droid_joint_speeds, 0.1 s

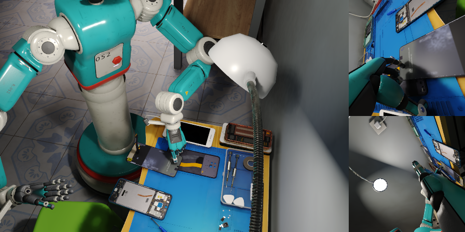R joints 39 68 -72 53 38 102 -140, 333 -319 170, 29 37 88, 52 72 -47, 19, tips 37 69 49, 18 95 64, 2 101 68, -12 96 64, -26 80 58. L joints 64 32 -81 108 29 -71 57, 360 27 19, -15 6 -99, -92 37 16, 41, tips 10 4 77, 10 -66 77, 4 -29 49, -7 -27 44, -14 -26 40. Torso joints 54. Camera 756 -271 782, -50 39 -77, 62 79 0

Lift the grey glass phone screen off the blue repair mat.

[0.00, 0.00, 0.00, 0.00, 0.00, 0.00, 0.00, 0.69, 0.000, 0.000, 0.000, 0.000, 0.000, 0.000, 0.000, 0.000, 0.000, 0.000, 0.000, 0.000, 0.000, 0.000, 0.000, -0.04, -0.14, 0.00, 0.08, -0.13, -0.24, 0.22, 0.35, 0.000, 0.000, 0.000, 0.000, 0.000, 0.000, 0.000, 0.000, 0.000, 0.000, 0.000, 0.000, 0.000, 0.000, 0.000, 0.000]
